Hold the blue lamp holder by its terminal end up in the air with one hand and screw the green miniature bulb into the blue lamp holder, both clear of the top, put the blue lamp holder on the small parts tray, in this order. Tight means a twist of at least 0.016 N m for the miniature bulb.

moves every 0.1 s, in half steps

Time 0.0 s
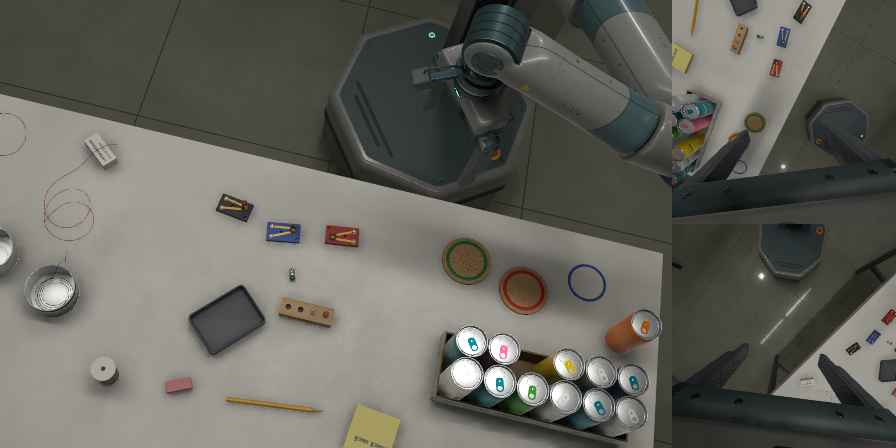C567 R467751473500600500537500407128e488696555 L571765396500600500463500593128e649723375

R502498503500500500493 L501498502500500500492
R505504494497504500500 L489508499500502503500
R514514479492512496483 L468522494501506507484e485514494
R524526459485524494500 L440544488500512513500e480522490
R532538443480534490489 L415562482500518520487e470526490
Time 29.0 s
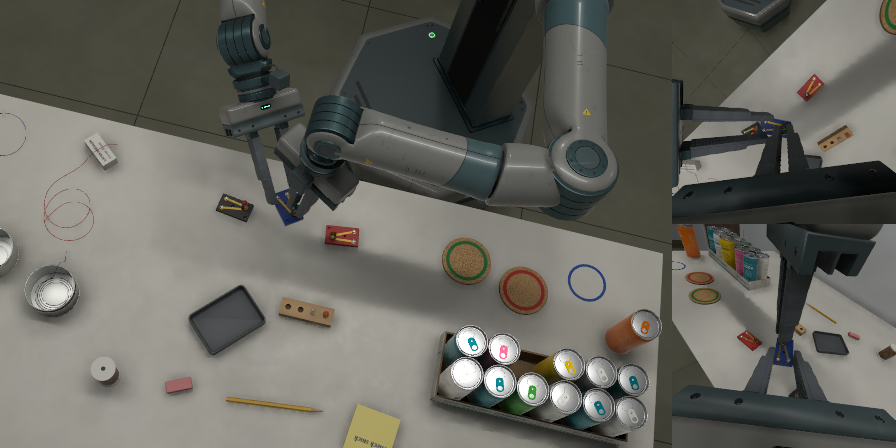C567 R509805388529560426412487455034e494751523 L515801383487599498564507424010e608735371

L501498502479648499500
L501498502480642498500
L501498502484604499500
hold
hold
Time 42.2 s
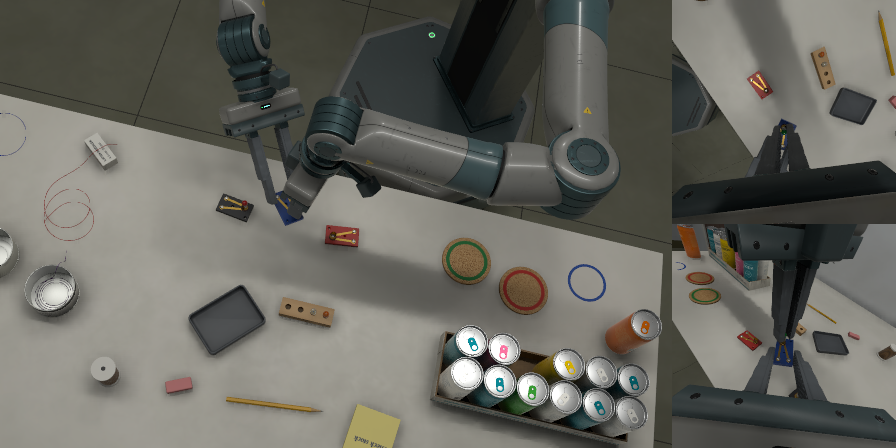C567 R509805388529560426412487455034e494751523 L515801382486599498452492413010e608734371

hold
L501498502496524501500
L501498502489570499500
L501498502483612498500e496498501
L501498502480636498500
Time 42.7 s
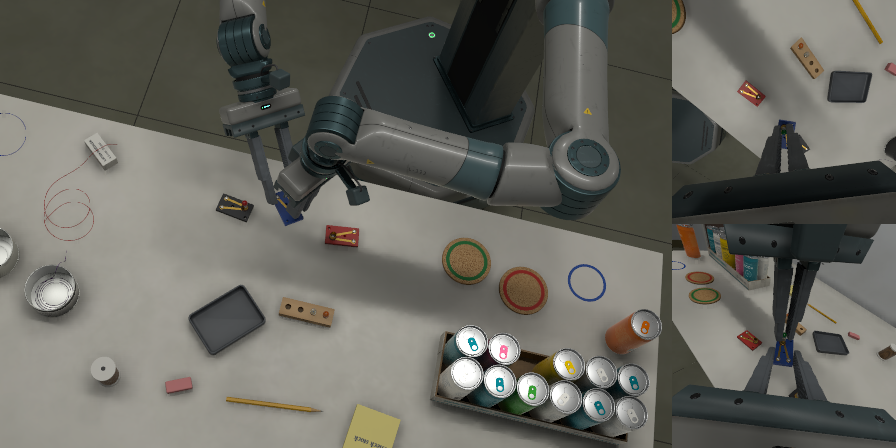C567 R509805388529560426412487455034e494751523 L515801382486599498423488438010e608735371

L500496503480644498500
L501498504480648498500
L500498503478648497500e496498501
L501498502478648497500
L501496502478648497500
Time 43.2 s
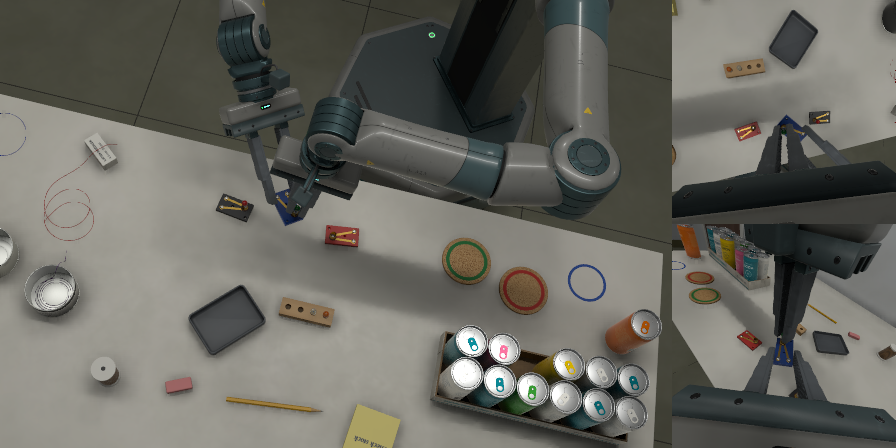C567 R509805388529560426412487455034e494751523 L515801382486599498407487535010e609734371

L502498503479648499500
L502498503479648499500e497504500
L501498502479648499500
L501498502478650497500
L501498504478650497500e491498502
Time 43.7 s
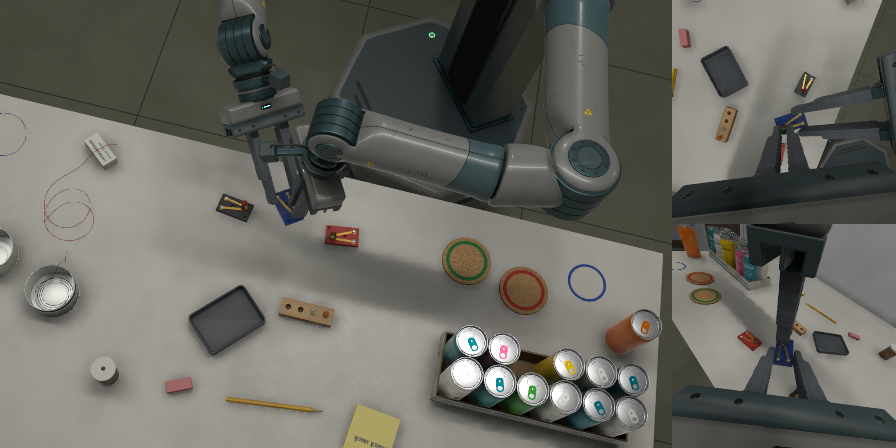C567 R510805388529560426412487455034e494751523 L515801382486599499473497596010e609735371

L502498503478648497500
L501496502478648497500
L501496502478648497500
L501498502478648497500e496500501
L501498502479648499500
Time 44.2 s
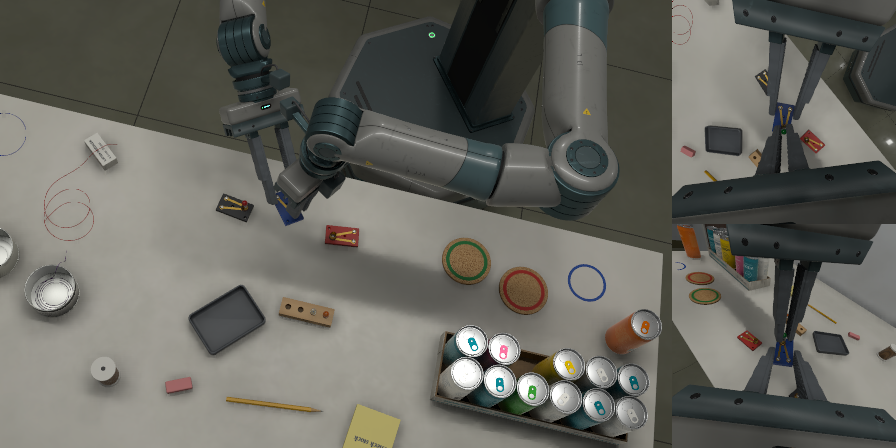C567 R510805388529560426412487455034e494751523 L515802382486599499576511564010e608735371

L501498502479648499500
L501496502479648499500
L501498502478648497500e493502501
L501498502478648497500
L501498502478648497500
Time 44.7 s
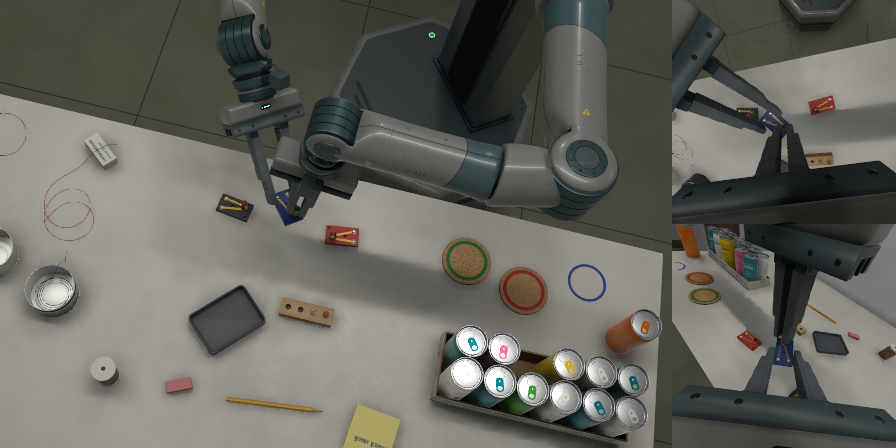C567 R509805388529560426412487455034e494751523 L515802382487599499593512466010e608735371

L501498502478648497500e496500501
L501498502478650497500
L501496502479650499500
L501496502479650499500e496498501
L501498502482624499500
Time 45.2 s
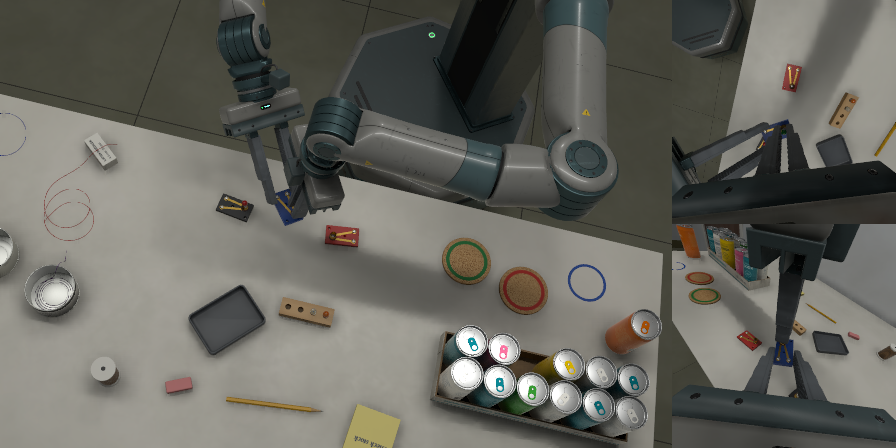C567 R509805388529560426412487455034e494751523 L515802382486599498518501402010e608736371

L501498502487580500500
hold
hold
hold
hold
L501496502500500500507
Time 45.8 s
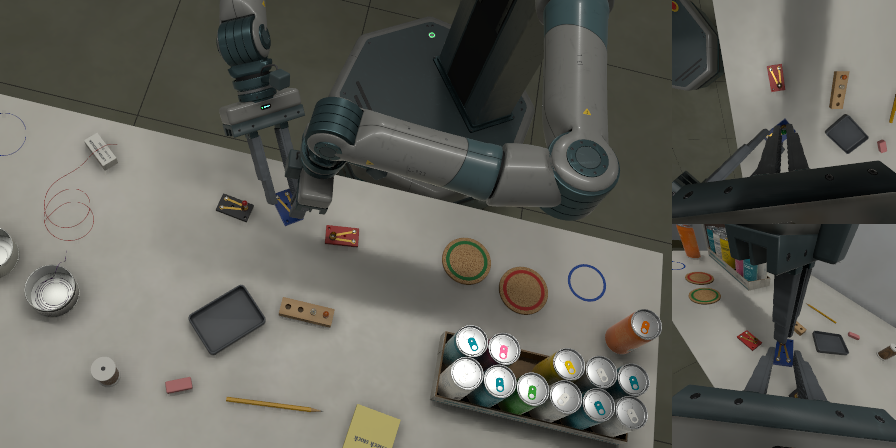C567 R509805388529560426412487455034e494751523 L515802382486599498493497400010e608735371

hold
hold
L501498504
L501498504500492500500
L501498504506454501500
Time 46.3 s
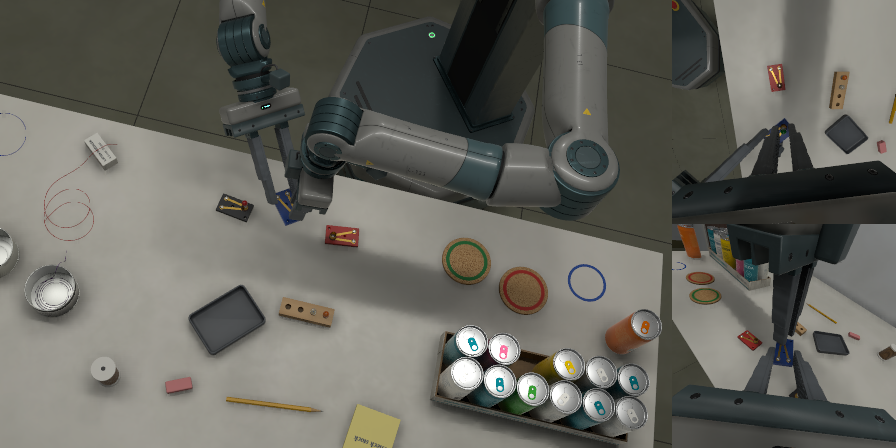C567 R510805388529560426412487455034e494751523 L515802382486599498495497400017e608735371

L502498503513408500500
L502498503518374501500e496498501
L501498502520358502500
L500496503521354504500
L500496503521352504500
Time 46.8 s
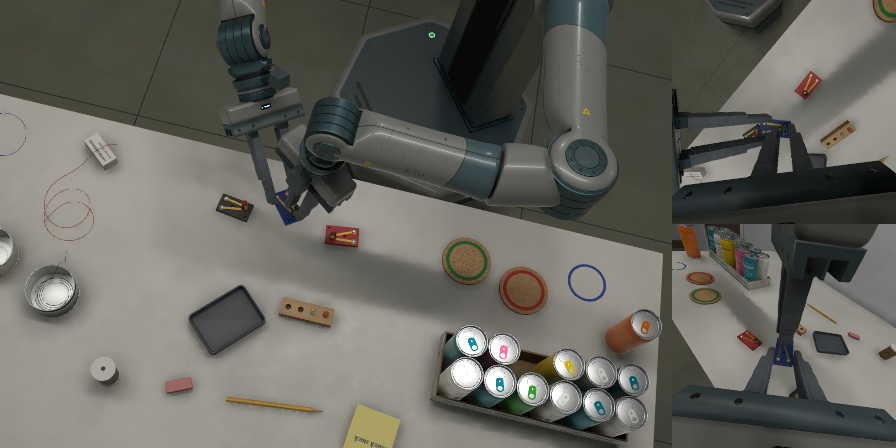C567 R510805388529560426412487455034e494751523 L515802382487599498565507425017e608735371

L502496503521352504500e496498501
L502498503521352501500
L502496503521352501500
L500498503521350501500
L500498503520350502500e496498501
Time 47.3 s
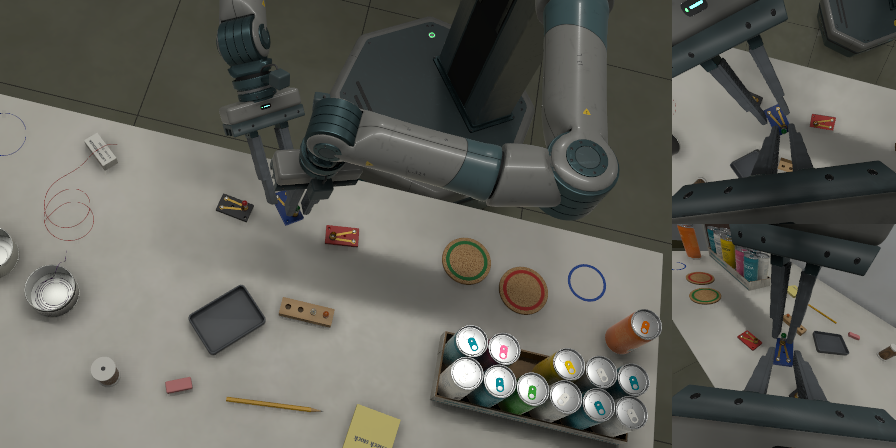C567 R510805388529560426412487455034e494751523 L515802382486599499595513529017e608735371

L501498502520352502500
L501496502521352504500
L501496502521352504500
L501496502522352503500e500500500
L502498503522352503500
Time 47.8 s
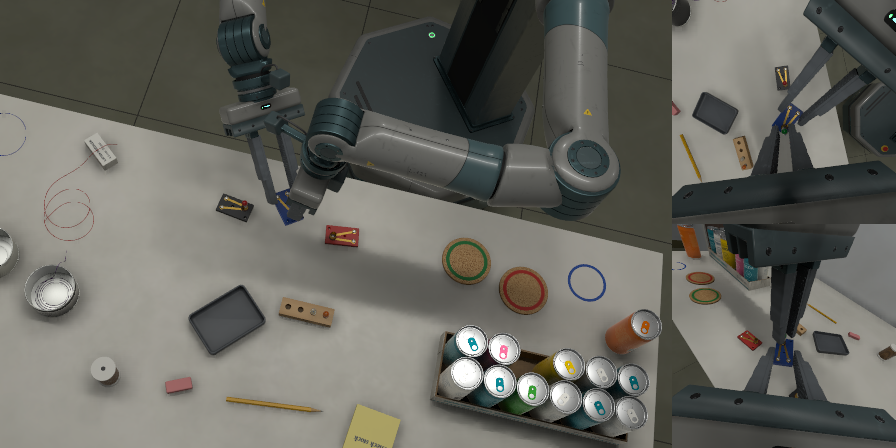C567 R510805388529560426412487455034e494751523 L515802382486599498532506594017e609735371

L501498504522352503500
L501496504521352501500
L501496502521352501500e491496502
L501498502521352501500
L501498502521350504500
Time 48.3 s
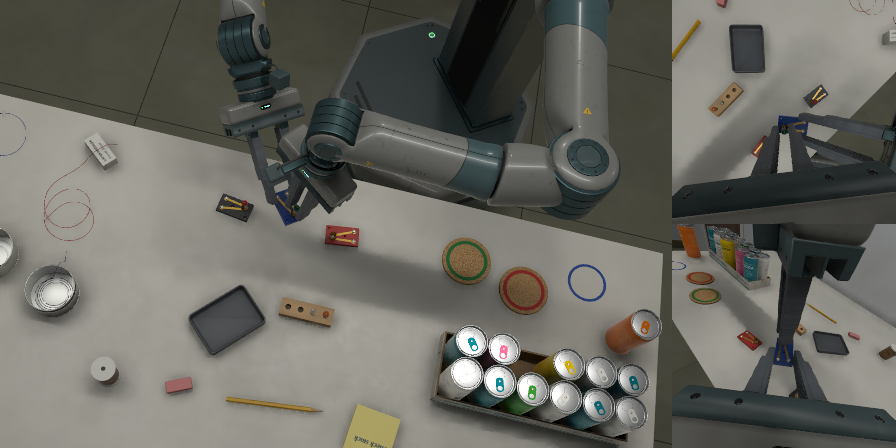C567 R510805388529560426412487455034e494751523 L515802382486599498435492576017e608735371

L500496503521350504500
L502496503521352504500e496498501
L502496503522352503500
L502498503522352503500
L501498502522352503500
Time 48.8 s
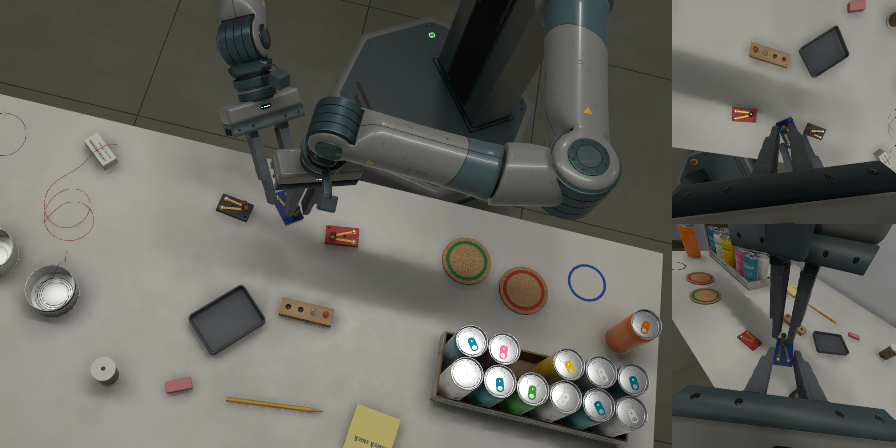C567 R510805388529560426412487455034e494751523 L515802382486599498405486471017e609735371

L501498502521352501500e491496502
L501496502520360502500
L500496503514398502500
L502498503507442502500
hold
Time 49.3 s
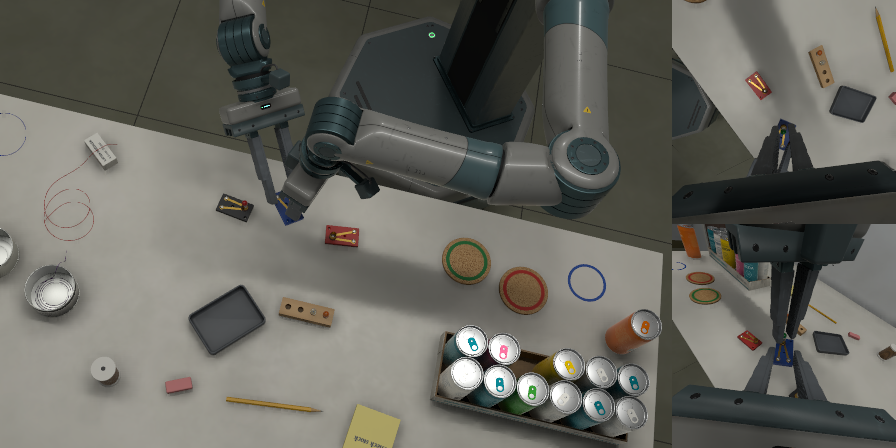C567 R510805388529560426412487455034e494751523 L515802382486599498451491413017e608734371

L502498503500494500497
hold
L500498503500500500497
hold
L501498502500500500497
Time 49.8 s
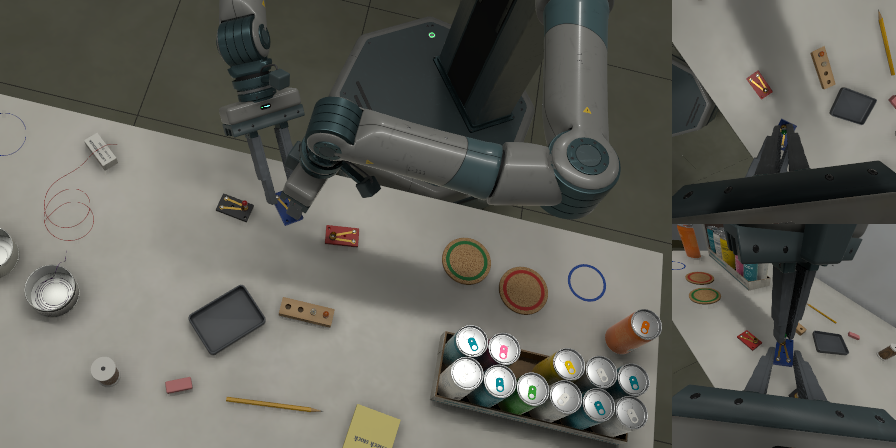C567 R509805388529560426412487455034e494751523 L515802382486599498452491413010e608734371

hold
L501496502498508501500
L501496502493546501500
L500498503486590498500
L501498504480626498500e497504500
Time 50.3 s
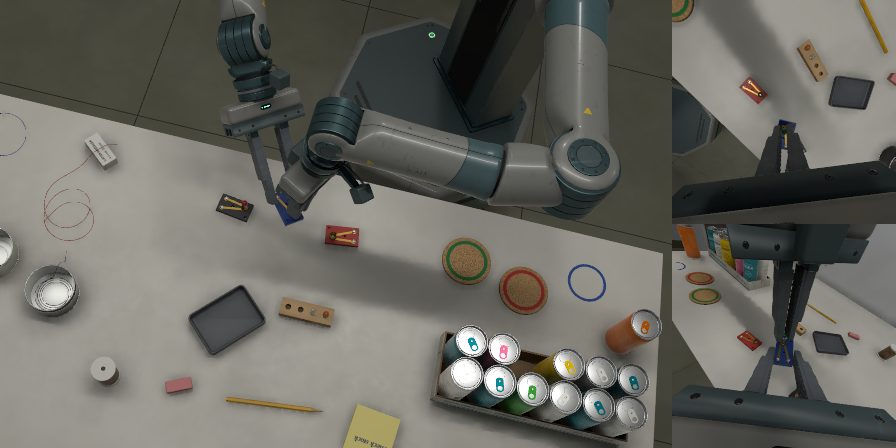C567 R510805388529560426412487455034e494751523 L515802382486599498436489424010e609735371

L500498503479642496500
L500496503480646498500
L501498502480648498500e496500501
L502498503479648499500
L502498503479648499500
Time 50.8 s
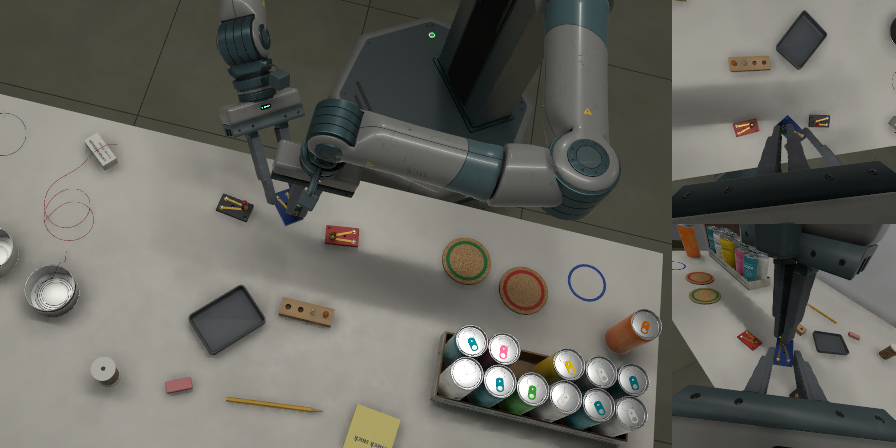C567 R510805388529560426412487455034e494751523 L515802382486599499404486525010e609735371

L502496503478648497500e496498501
L500496503478648497500
L500498503478648497500
L500498503478648497500
L501498502478650497500e496498501
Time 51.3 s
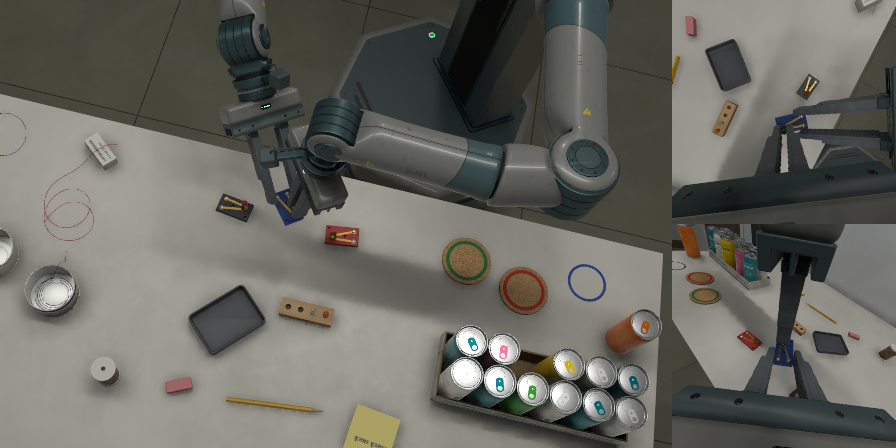C567 R510805388529560426412487455034e494751523 L514802382486599499463496593010e608735371

L502498503478650497500
L502498503479650499500
L502496503479648499500
L501496502479648499500
L501498502478648497500e491498502
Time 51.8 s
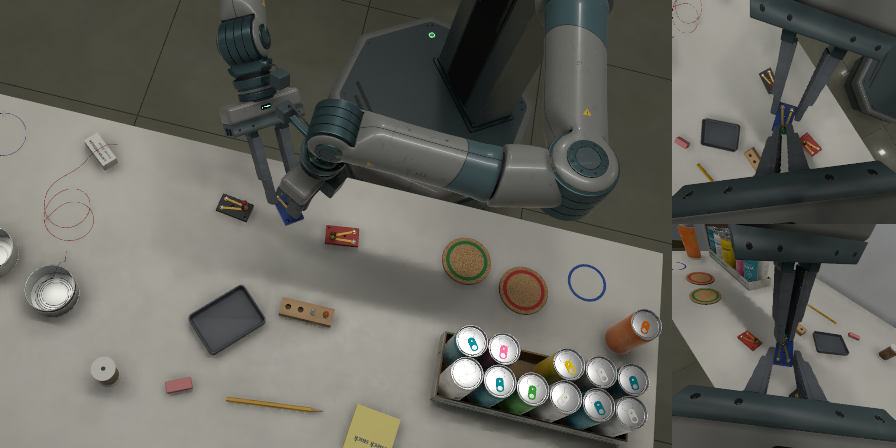C567 R510805388529560426412487455034e494751523 L515802382486599499561510578010e609736371

L501498502478648497500
L501498502478648497500
L501496502479648499500
L501496502479648499500e496498501
L501498502479648499500
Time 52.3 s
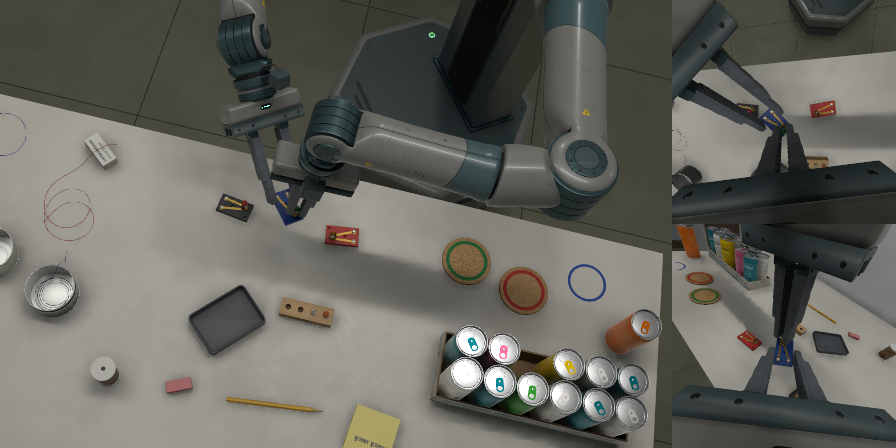C567 R510805388529560425412487455034e494751523 L515802382486599499596513476010e608736371

L502498503478648497500
L502498503478650497500
L502498503478650497500e497504500
L501498502478650497500
L501498502480640498500
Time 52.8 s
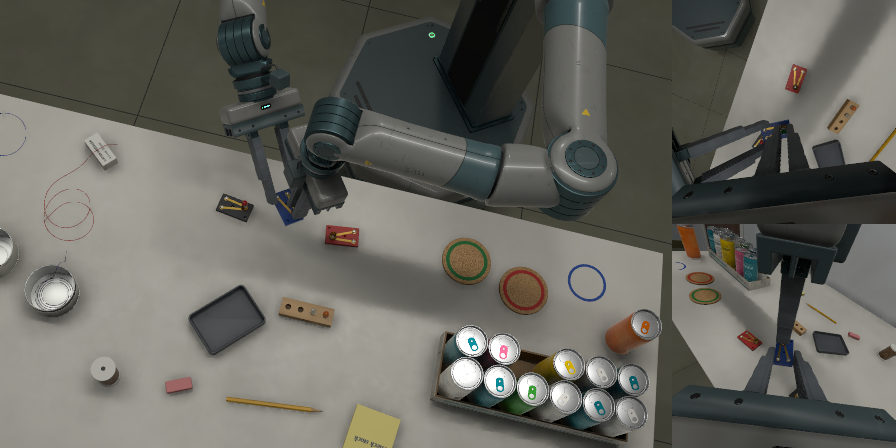C567 R510805388529560426412487455034e494751523 L515802382486599498528502404011e608736371

L501498502486602498500
L501496502492558499500
hold
hold
hold
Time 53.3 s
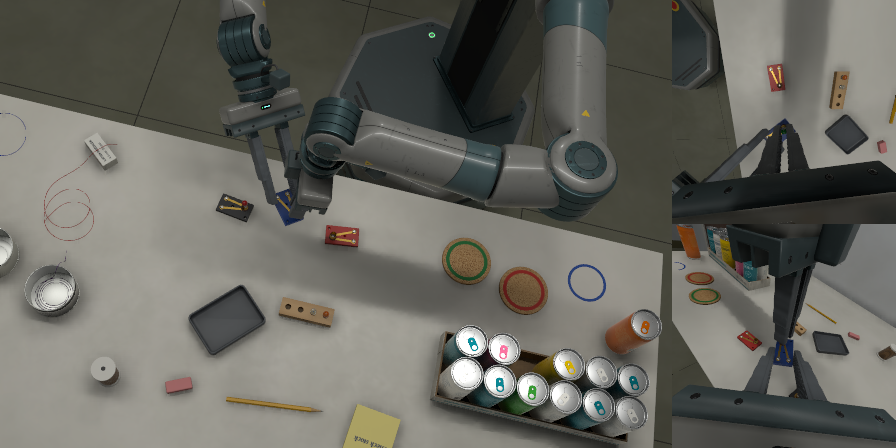C567 R510805388529560425412487455034e494751523 L515802382486599498493497400010e608736371

hold
L502498503500500500507
hold
hold
hold
L500498503503480500500e494492502
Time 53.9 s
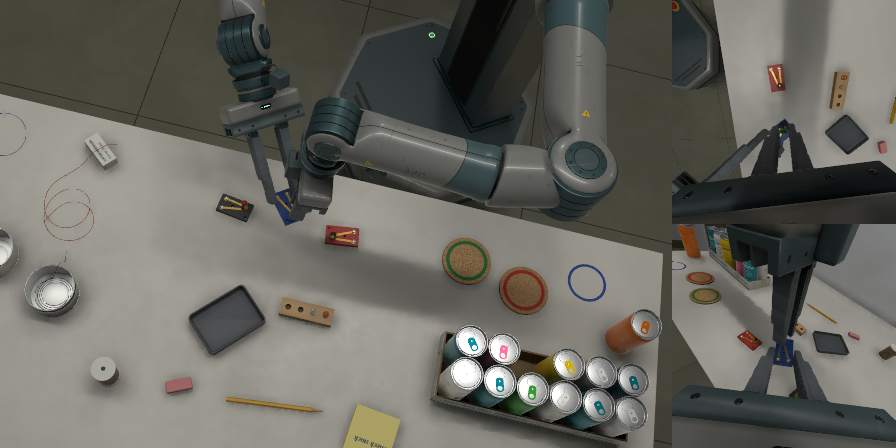C567 R509805388529560426412487455034e494751523 L515802382486599498493497400017e608736371

L500498503508442501500
L500496503512408503500
L501496502515386503500
L501496502517378502500
L502498503517376502500e496498501
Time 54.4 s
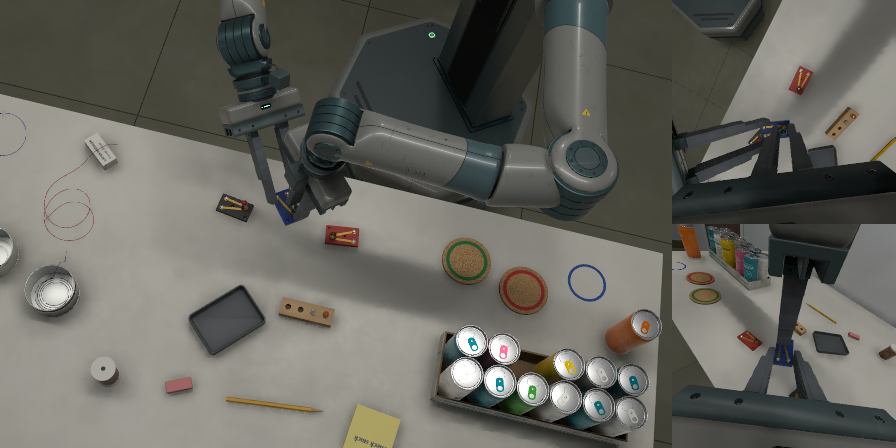C567 R510805388529560426412487455034e494751523 L515802382486599498548505413017e608736371

L502498503518376501500
L501496504517376502500
L500496503517376502500
L500496503517374502500
L501498502517374502509e496496501
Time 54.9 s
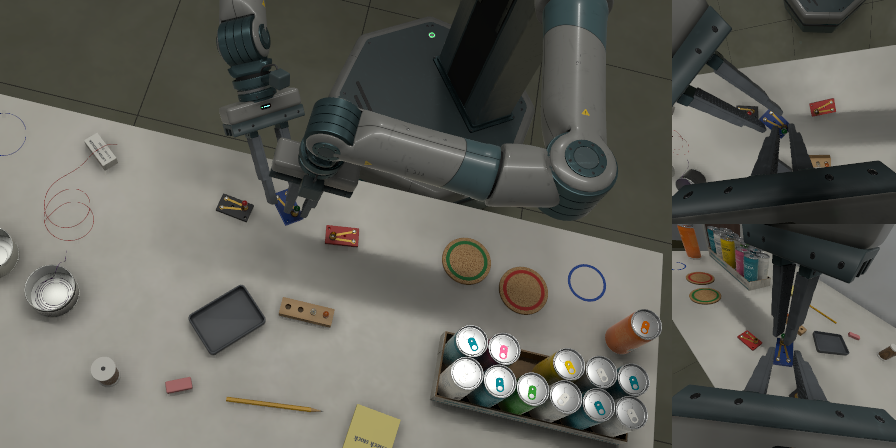C567 R510805388529560426412487455034e494751523 L514802382487599498599513490022e608736371

L501498502518374504500
L498502501515396503518
L491510502511434501500
L488518501
L488524501503490500500
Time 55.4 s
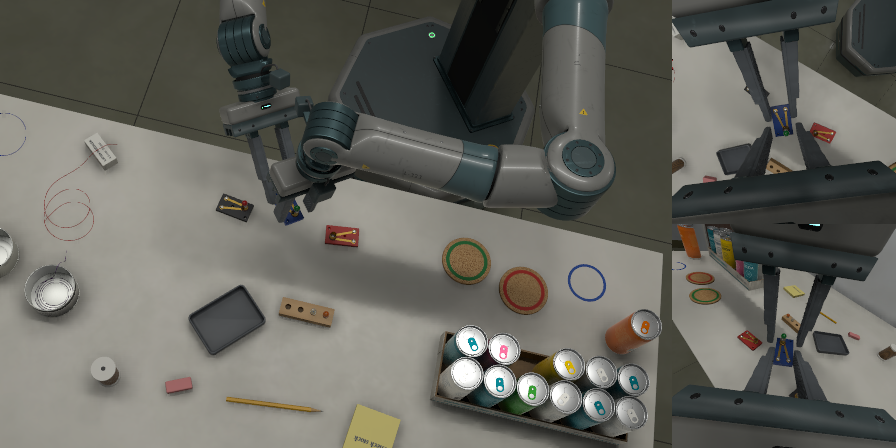C567 R510805388529560426412487455034e494751523 L513804382486599499589513544044e607736371

L494522502
L498514501
hold
hold
hold
L501498502500500500496
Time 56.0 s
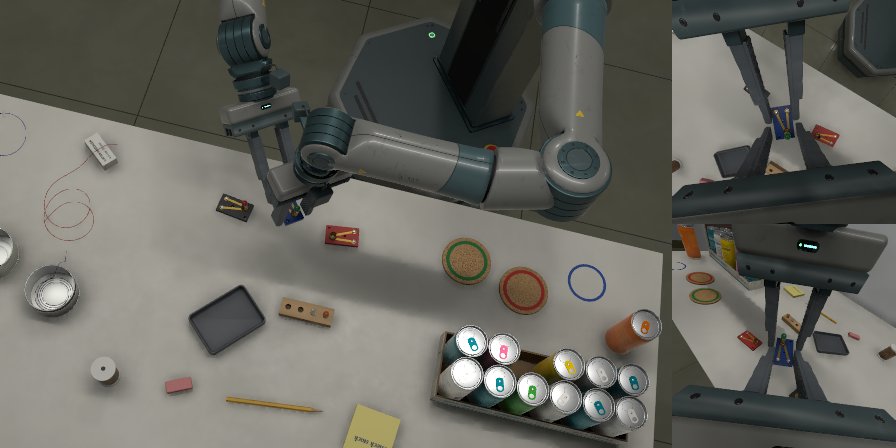C567 R510805388529560426412487455034e494751523 L512807382486599499588513545044e607737371

hold
L502498503500500500496
hold
L501496504500500500496
hold
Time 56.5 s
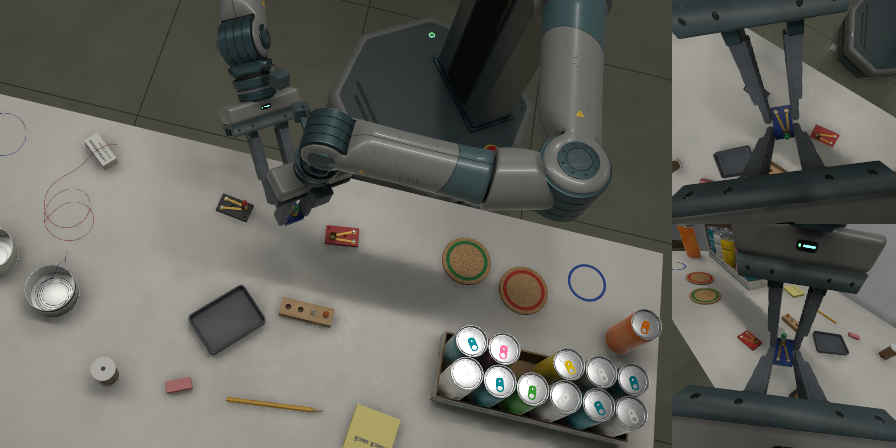C567 R509805388529560426412487455034e494751523 L513807382486599500588513545034e607737371

L500496503
hold
L501498502500500500496
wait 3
R502496503498500501512
hold
hold
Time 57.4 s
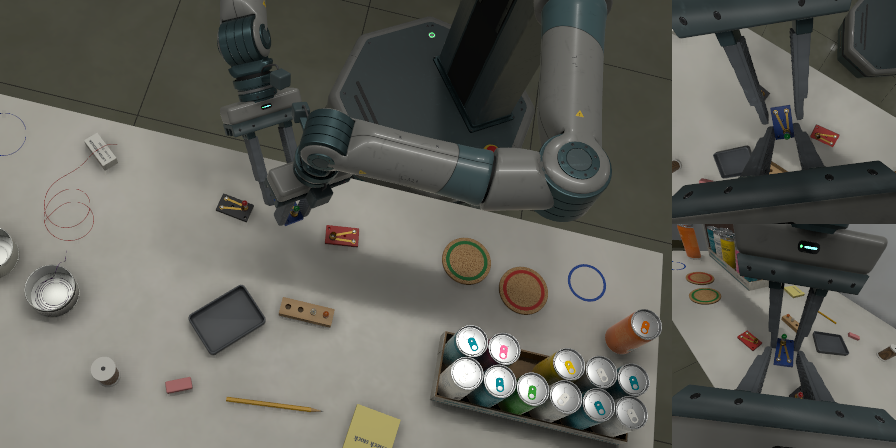C567 R510805388529560425412486455046e493751523 L512807382486599500588513545034e607737371

hold
R499496506500500500503
R496486518
R489474531
R469464539 L501496504
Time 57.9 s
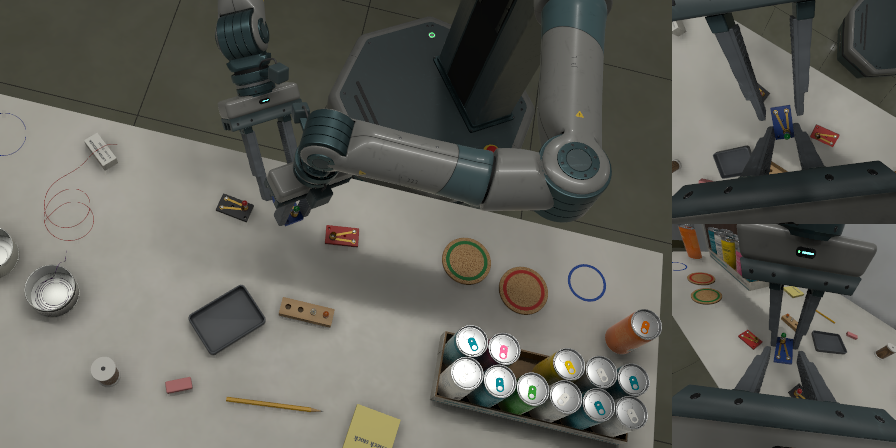C567 R509803390528560425412486455049e492750525 L512807382486599500588513545034e607737371

R455460537 L498496501
R448464528 L491502485499492498500
R453474518 L479508463502482496500
R469484512 L466516440504468495500
L454520421504458492500
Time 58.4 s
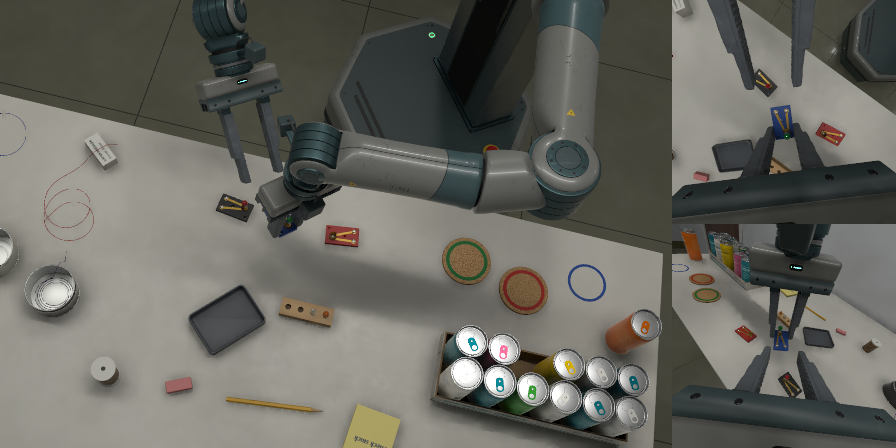C567 R500797395529560425412486455049e488748530 L510808377488599500585510552034e603738372

L446522410504452492500e422504520
L445522406503450490500
L444524404501448492500
L444524404500448490500
L446524408498452491500
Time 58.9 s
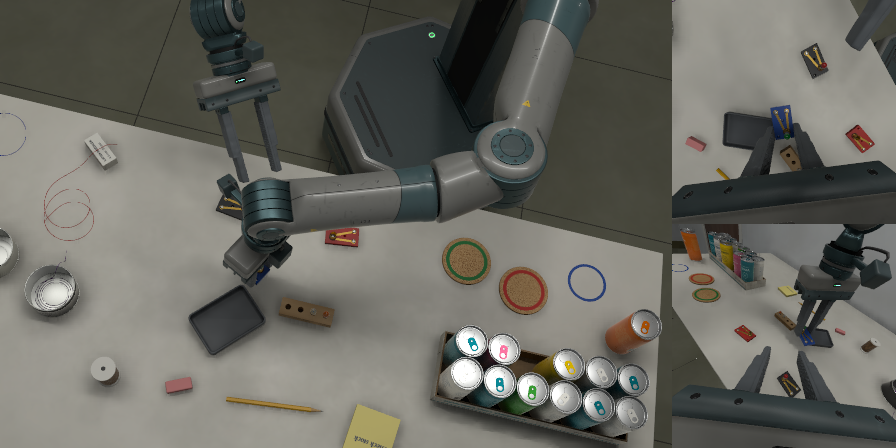C567 R499797395529560425412486455049e488748530 L499814358495600501563503578034e586739377

L450520412498454491500
L459518428498462494500
L469512443498464494500
L480508465498446497500
L491500485496420498500
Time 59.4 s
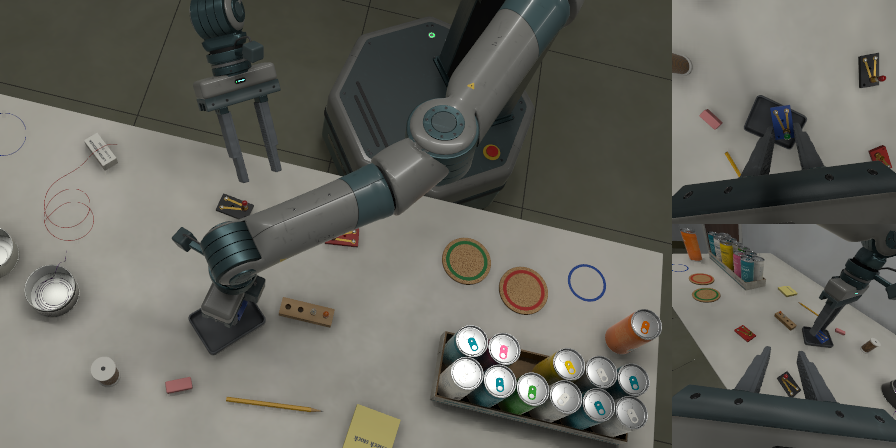C567 R499797395529560425412486455049e488748530 L490818343500600501532499595034e564743387

Re504508492 L499498496497396500500e472502519
L502496503497386500500
L502496503500382500500
L501494504500386500500
L504496505500414500500
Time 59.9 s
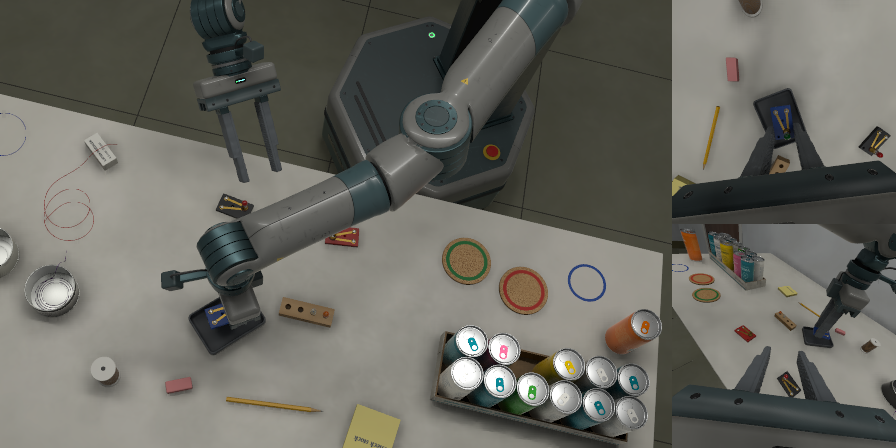C567 R499797395529560425412486455049e488748530 L490818342501600500456500590034e562743389

L504496505500450500500
hold
hold
hold
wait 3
R503498500 L506496505
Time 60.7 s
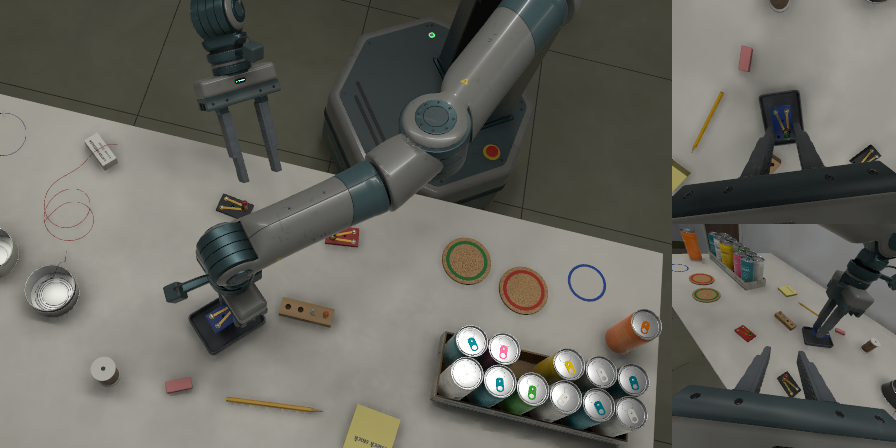C567 R499797395529560425412486455049e488748530 L490818342501600500444500583034e562743389

Re507500492
L506496505
hold
hold
hold
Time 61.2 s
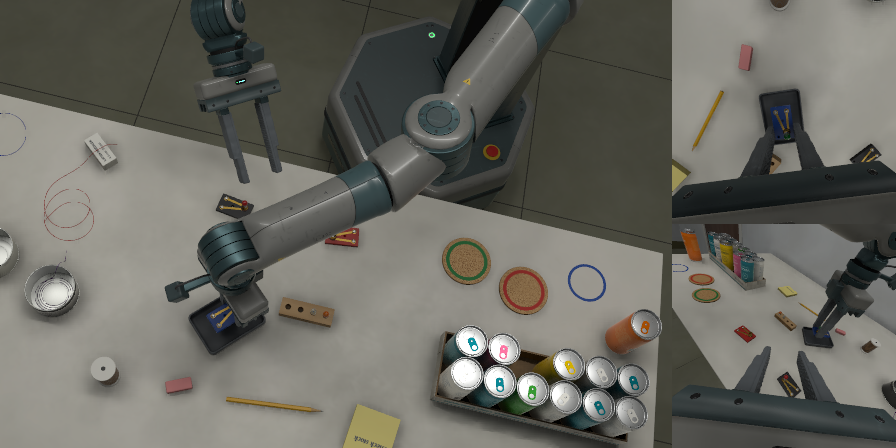C567 R499797394529560425412486455049e489747530 L490818343501600500444500583034e563743388

hold
L502512503
L502526503500500503500
L501540504
L502540503
L504528505
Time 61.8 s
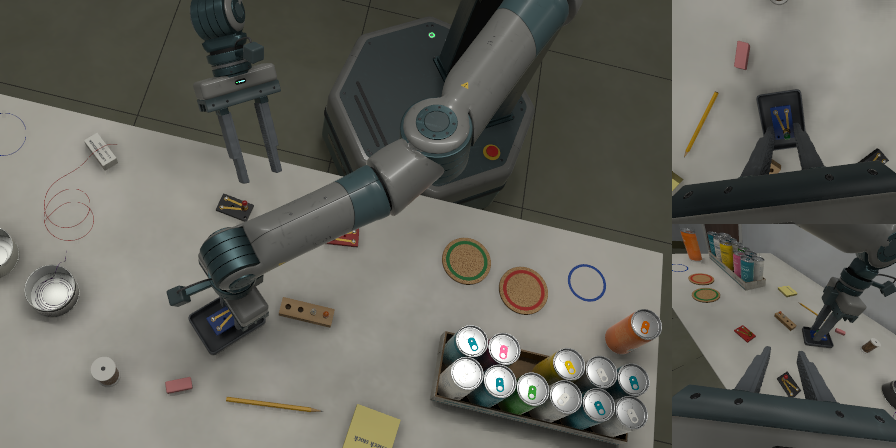C567 R499797394529560425412486455049e489747530 L490822343500600500444500583034e563746388

L504516505
hold
hold
L504498505500500500500
hold
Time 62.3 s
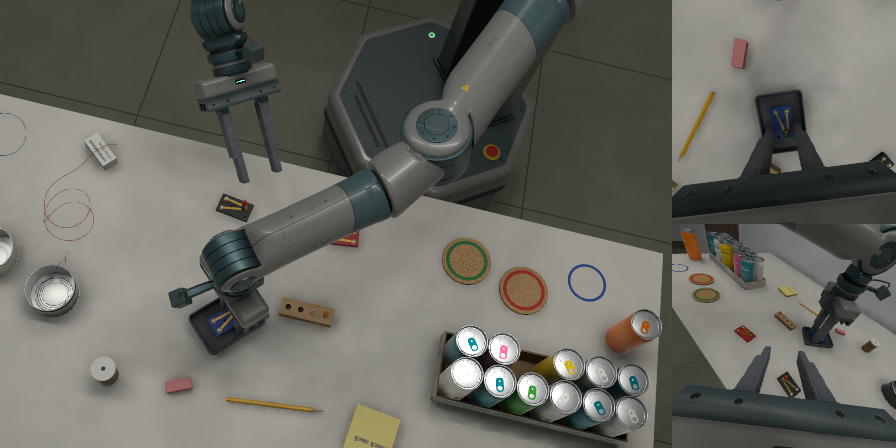C567 R499797395529560425412486455049e489747530 L490825343499600500444500583034e563747388

hold
hold
L504498505500500500510
L504498505500500500508
hold
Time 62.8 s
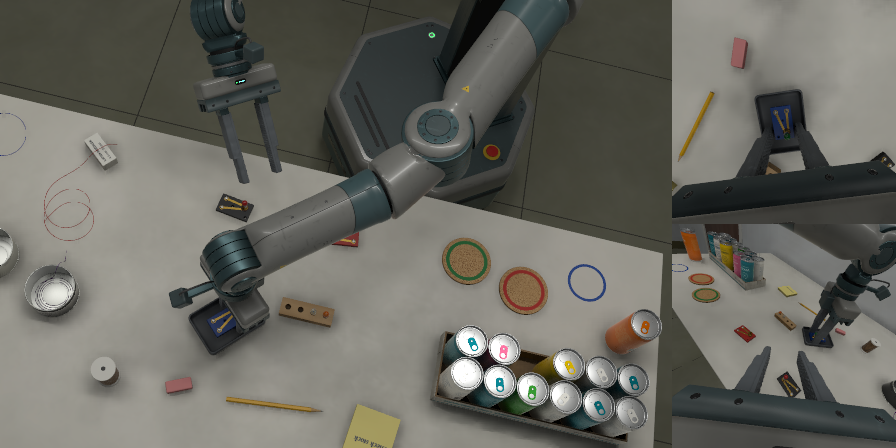C567 R499797394529560425412486455049e489747530 L490826343499600500444500583042e564747388

hold
L504482505
L504456505
L502424503500500500511
L504396505
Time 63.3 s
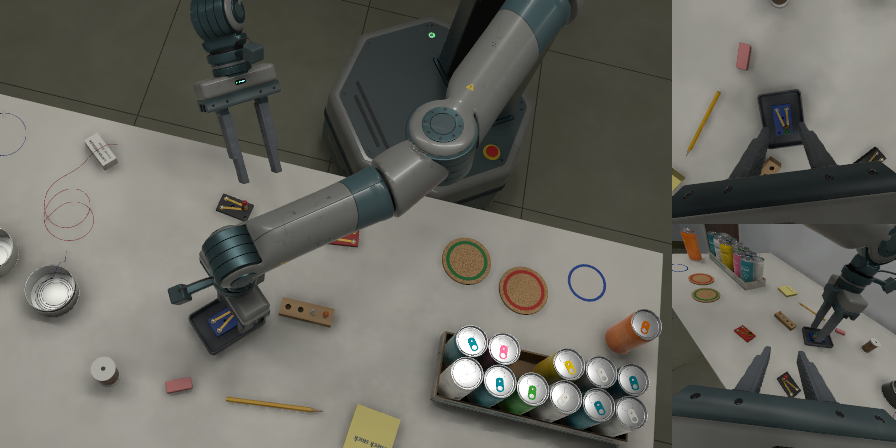C567 R499797394529560425412486455049e489747530 L490819343499600500444499583053e564744387

L504390505500500500506
L504400505
L504428505
L504458505
hold
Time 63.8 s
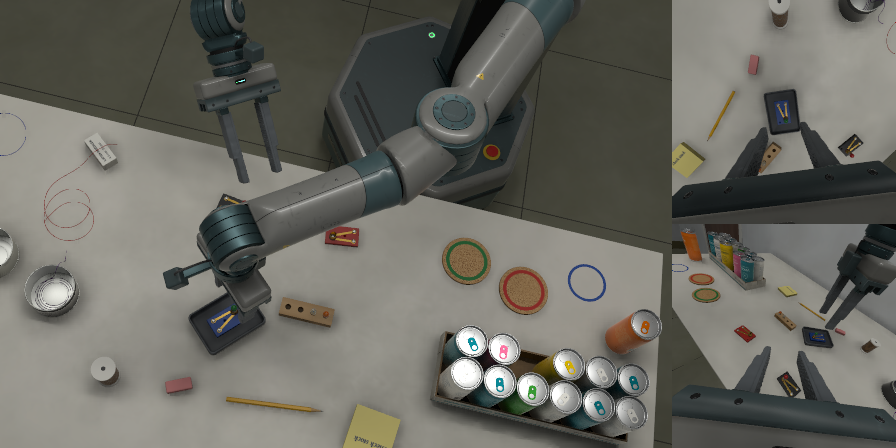C567 R499797394529560425412486455049e489747530 L490803343499600500444499583060e565736387

hold
hold
hold
hold
hold
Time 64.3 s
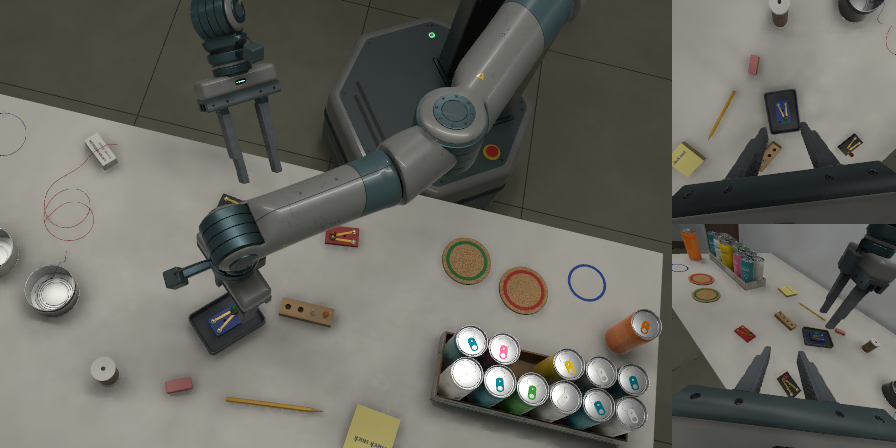C567 R499797394529560425412486455049e489747530 L491803343499600500444499583060e565736387

hold
hold
hold
hold
hold
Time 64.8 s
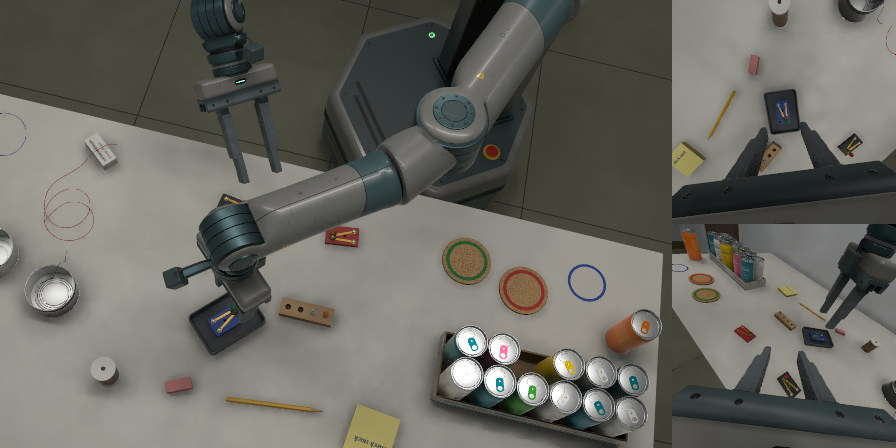C567 R499797394529560425412486455049e489747530 L490803343499600500444499583060e565736387

done
